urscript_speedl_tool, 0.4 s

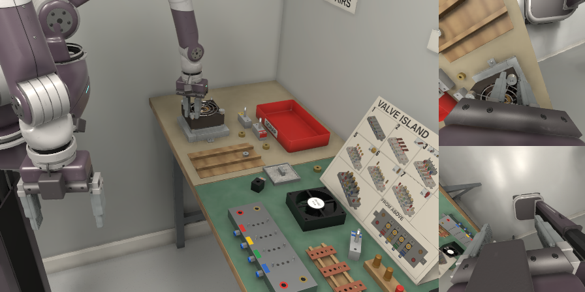R -241 500 534, 0 100 0, -100 0 -7, 94. L -75 698 1267, 0 100 0, -96 0 27, 26. Base. Camera 799, 1 55 84, 100 -2 0

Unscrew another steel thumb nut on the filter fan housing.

speedl(in_tool([0.000, 0.000, 0.000, 0.00, 0.00, 0.00]), a=5) # right
rq_move(0) # right
speedl(in_tool([0.002, 0.000, 0.000, 0.01, 0.00, 2.23]), a=5) # left
rq_move(186) # left
set_base([0.000, 0.000, 0.000])
